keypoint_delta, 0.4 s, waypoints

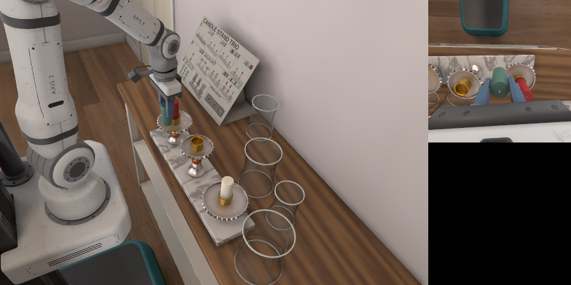R -109 628 774, -1 100 1, -56 -1 83, 32. Base. Camera 865, 4 70 71, 100 -6 0

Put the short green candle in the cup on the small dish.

R576481447500500503505501495 B500500500
